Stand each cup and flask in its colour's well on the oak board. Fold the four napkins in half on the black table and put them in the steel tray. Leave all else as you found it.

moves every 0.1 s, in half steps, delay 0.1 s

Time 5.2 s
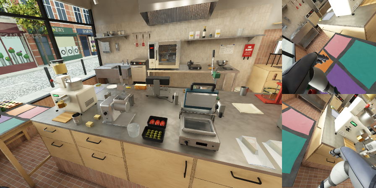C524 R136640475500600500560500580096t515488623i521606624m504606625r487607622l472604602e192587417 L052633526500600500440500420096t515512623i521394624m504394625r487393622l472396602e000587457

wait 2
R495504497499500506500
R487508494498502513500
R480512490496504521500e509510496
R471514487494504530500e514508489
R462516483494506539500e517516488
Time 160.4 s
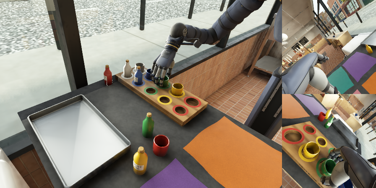C537 R531609419500600500441500419058t515510624i521583625m504583625r487583622l472586609e602579490 L605542294463591480580542543096t515512623i521394624m504394625r487393622l472396602e676580315

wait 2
R500490500
R500480500
R500472500
R500468500
R500462500
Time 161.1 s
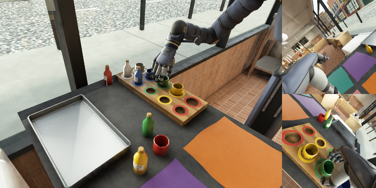C537 R531605419500600500441500419058t515510624i521583625m504583625r487583622l472586609e600578490 L605542294463591480580542543096t515512623i521394624m504394625r487393622l472396602e676580315

R500456500
R500444500e476494499
R498436496i500501500m500501500r500501500
R493442474500502500500
R485456451500504500500t500499500i500502500m500501500r500502500l500501500
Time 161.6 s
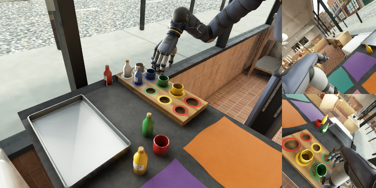C537 R530590419500600500441500419058t515510624i521583625m504584625r487584622l472586609e591576489 L605542294463591480580542543096t515512623i521394624m504394625r487393622l472396602e676580315

R478478429500506498500m500501500
R473494415500508500500t500498500m500502500r500502500l500502500
R473498409500508500500
R475500407498508500500t500498500i499502500m500502500r500502500l500501500e455510416
R473500409498508502500l500501500e463510412
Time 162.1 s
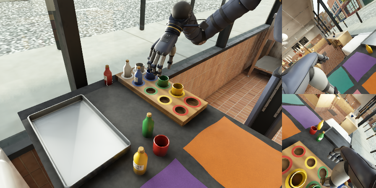C537 R524586397500600500436500423062t515508624i521585625m504586625r487586622l472588609e576577472 L605542294463591480580542543096t515512623i521394624m504394625r487393622l472396602e676580315

R473500409498508502500t500498500i500502500m500502500l500501500
R473500409500508500500m500501500
R475500407500508500500t500498500i500502500m500501500r501502500l500501500
R475500409498508502500i500501500m500501500
R475500411498508502500i500501500m500502500r500502500l500502499
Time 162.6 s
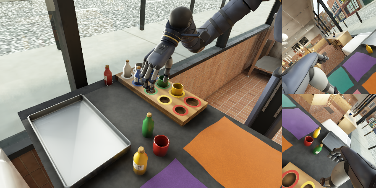C537 R516586372500600500430500429067t515506624i521588625m504587625r488588622l472590609e567576447 L605542294463591480580542543096t515512623i521394624m504394625r487393622l472396602e676580315

R475500417500506500500t500499500i500501500
R478502427500506500500t500499500
R483510443498506502500l500503499
R490520461
R495530478498502500500
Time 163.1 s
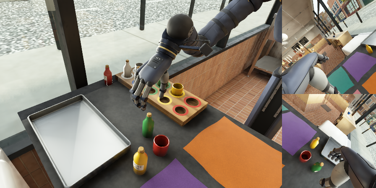C537 R510587352500600500426500433069t515505624i521589625m504589625r487590622l473589609e565573431 L605542294463591480580542543096t515512623i521394624m504394625r487393622l472396602e676580315

R498536492
R500532500
R500524500
R500512500
hold
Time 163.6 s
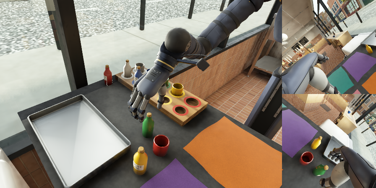C537 R510595350500600500425500433069t515505624i521589625m504589625r487590622l473590609e567574431 L605542294463591480580542543096t515512623i521394624m504394625r487393622l472396602e676580315

hold
R500508500
R500518500
R502524500
R502526500
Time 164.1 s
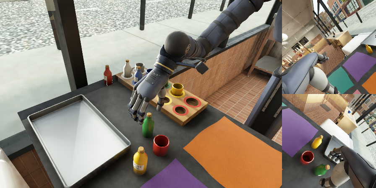C537 R510597350500600499425500433069t515505624i521589625m504589625r487590622l473590609e568575432 L605542294463591480580542543096t515512623i521394624m504394625r487393622l472396602e676580315

R502526500
R500524500
R500526502
R500526500
R500524500
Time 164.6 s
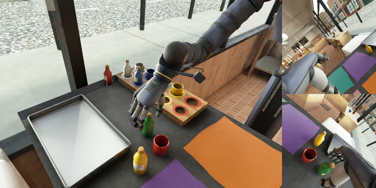C537 R510605350500600500425500433069t515505624i521589625m504589625r487590622l473590609e570577432 L605542294463591480580542543096t515512623i521394624m504394625r487393622l472396602e676580315

R500518500
R500510500
hold
hold
Rt500505500i500496500m500496500r500496500l500496500
Rt500512500i500488500m500488500r500488500l500488500
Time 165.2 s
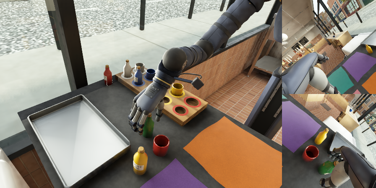C537 R510608350500600500425500433069t515505624i521589625m504589625r487589622l473590609e570578432 L605542294463591480580542543096t515512623i521394624m504394625r487393622l472396602e676580315

Rt500512500i500488500m500488500r500488500
Rt500501500i500499500m501500500r500494500l499497499
Rt500505500i500498500m500499500r500496500l499498499
Rt500501500i500496500m500496500r500497500
Rt500504500i500495500m500495500
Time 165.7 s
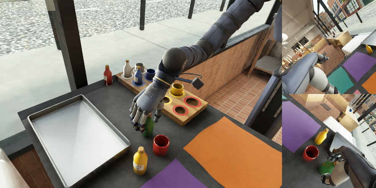C537 R510608350500600499425500433048t515516624i521579625m504580625r487577622l472578609e570578432 L605542294463591480580542543096t515512623i521394624m504394625r487393622l472396602e676580315

Rt500501500i500499500m500499500
Rt500506500i500498500m500499500
Rt500502500i500499500m500498500
Rt500503500i500497500r500497500l500498500
Rm500497500
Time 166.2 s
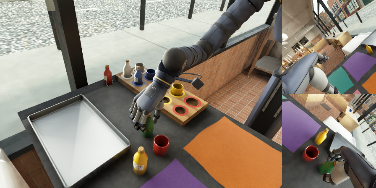C537 R510608350500600499425500433039t515520624i521574625m504575625r487575622l472577609e570577432 L605542294463591480580542543096t515512623i521394624m504394625r487393622l472396602e676580315

Rt500503500m500499500
Rt500508498i500496499m500498499
Rt500502500i500499500m500499500r500496500l500495500
Rt500505499i500497500m500499500r500495500l500494500
Rt501508499i500494499m500498500
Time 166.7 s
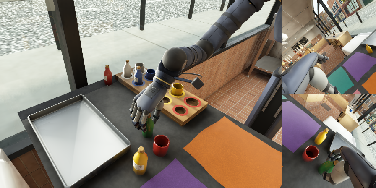C537 R510608350500600499425500433034t515523624i521572625m504573625r487570622l472572609e570577432 L605542294463591480580542543096t515512623i521394624m504394625r487393622l472396602e676580315

Rt501510498
Rt501510498i500493499m500496500r500498500l500498500
Rt501510498m500496499
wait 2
R500492500
R500480500502500500500
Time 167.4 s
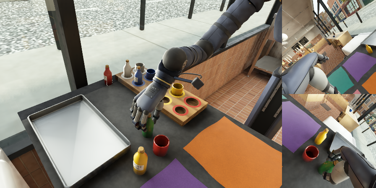C537 R510608350500600500425500433032t515524624i521571626m504571625r487566622l472568609e570577432 L605542294463591480580542543096t515512623i521394624m504394625r487393622l472396602e676580315

R500470500
R502464500
R500450502
R500436504
R501436518500496500500
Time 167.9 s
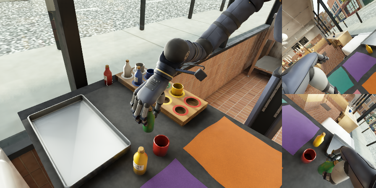C537 R510597350500600500425500433032t515524624i521571626m504571625r487566622l472568609e567575431 L605542294463591480580542543096t515512623i521394624m504394625r487393622l472396602e676580315

R504446538500492500500
R506468566500488500500
R509492588500484498500
R512502598500482498500
R512502598500482500500
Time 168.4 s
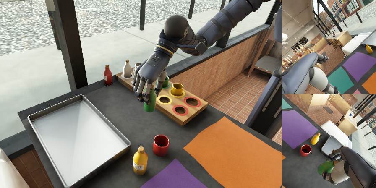C537 R512588366500600500433500426032t515524624i521571626m504571625r487566622l472568609e566575448 L605542294463591480580542543096t515512623i521394624m504394625r487393622l472396602e676580315

R510504598500482500500
R510504598500482500500
R511504596502484498500
R509504592502484498500
R509506580500484500500
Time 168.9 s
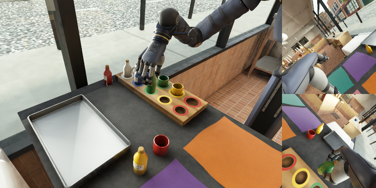C537 R514589393500600500446500416032t515524624i521571626m504571625r487566622l472568609e572573473 L605542294463591480580542543096t515512623i521394624m504394625r487393622l472396602e676580315

R508512564500486500500
R504524540
R501534522
R500530508
R500522502
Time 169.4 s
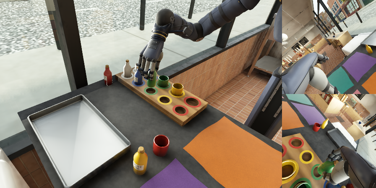C537 R516595406500600500453500412032t515524624i521571626m504571625r487566622l472568609e577573482 L605542294463591480580542543096t515512623i521394624m504394625r487393622l472396602e676580315

R500512500
hold
hold
R502504500
R504508500
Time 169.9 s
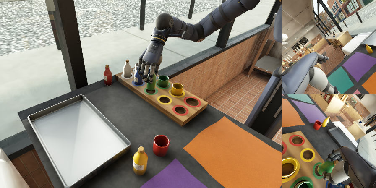C537 R516598406500600500453500412032t515524624i521571626m504571625r487566622l472568609e578574482 L605542294463591480580542543096t515512623i521394624m504394625r487393622l472396602e676580315

R502512502
R500514502
R500514500e508508494
R502514500
R502514500
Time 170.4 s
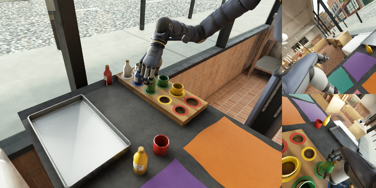C537 R516602406500600500453500412032t515524624i521571626m504571625r487566622l472568609e580575481 L605542294463591480580542543096t515512623i521394624m504394625r487393622l472396602e676580315

R500514500
R500514500
R500512500
hold
hold
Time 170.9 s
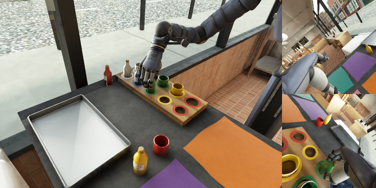C537 R516605406500600500453500412032t515524624i521571626m504571625r487566622l472568609e581576481 L605542294463591480580542543096t515512623i521394624m504394625r487393622l472396602e676580315

hold
R500502500t501508499i499495499m500498500
Rt500503500i500498500m500499500
Rt500499500i500501500m500501500r500501500l500501500
Rt500498500i500502500m500502500r500503500l500503500
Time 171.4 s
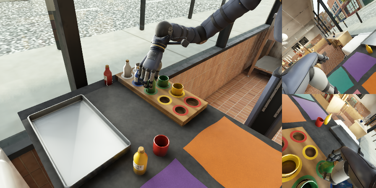C537 R516605406500600500453500412034t515523625i521571626m504572625r487566622l472568609e581576481 L605542294463591480580542543096t515512623i521394624m504394625r487393622l472396602e676580315

Rt500497500i500504500m500504500r500504500l500504500
Rt500496500i500505500m500505500r500505500l500505500
Rt500494500i500506500m500505500r500510500l500509500
Rm500503500r500509500
Ri500502500l500506500
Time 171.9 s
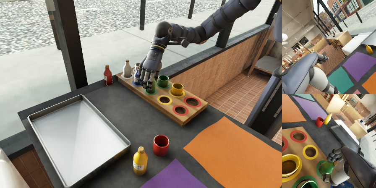C537 R516606406500600500453500412047t515516625i521578626m504578625r487577622l472578609e581576481 L605542294463591480580542543096t515512623i521394624m504394625r487393622l472396602e676580315

hold
hold
hold
R500490500
R500478500
R500470500
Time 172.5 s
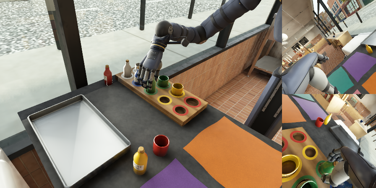C537 R516603406500600500453500412048t515516625i521579626m504578625r487579622l472581609e580575481 L605542294463591480580542543096t515512623i521394624m504394625r487393622l472396602e676580315

R500466500
R500458500
R500450498
R500440494
R499434484t500498500i500501500m500501500r500501500l500502500
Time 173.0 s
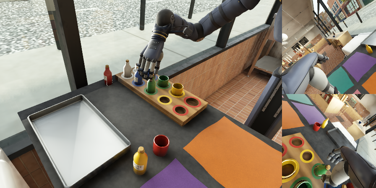C537 R516590405500600500453500412048t515516625i521579626m504578625r487579622l472581609e575572481 L605542294463591480580542543096t515512623i521394624m504394625r487393622l472396602e676580315

R493452454
R490476424500502500500t500498500i500502500m500502500r500502500l500502500
R487490407500504500500e463508418
R486498401500506500500t500498500i500502500m500503500r500503500l500502500
R486500399m500502500r500502500
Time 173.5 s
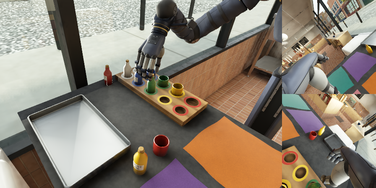C537 R513584385500600501450501413053t515513625i521581626m504581625r487581622l472583609e565571464 L605542294463591480580542543096t515512623i521394624m504394625r487393622l472396602e676580315

R486500401500504500500t500497500i500502500m500502500r500503500l500503500
R486500401500506500500
R486500401t500497500i500503500m500502500r500502500l501502500
R486500401498504502500m500502500
R486502401498506502500t500498500i500503500m500503500r500502500l500502500
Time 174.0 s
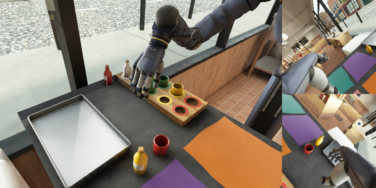C537 R509583358501600501447501415059t515509625i521584626m504584625r487585622l473587609e559568439 L605542294463591480580542543096t515512623i521394624m504394625r487393622l472396602e676580315

R488502401t500498500l500501500
R488500401498504500500t500498500i500502500m500503500r500503500l500500501
R486500401498506500500t500498500
R487502405t500498500i500502500m500502500r500502500l500501500
R487504415498504502500l500502499
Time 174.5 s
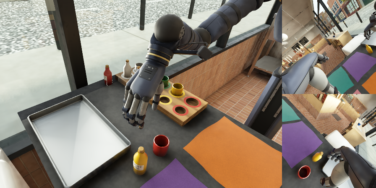C537 R506583330501600501443501418065t515507625i521587626m504587625r487588622l473588609e559559415 L605542294463591480580542543096t515512623i521394624m504394625r487393622l472396602e676580315

R490508428498504502500r500501500
R493520450t500499500
R496534470500502502500
R497542486
R500544496
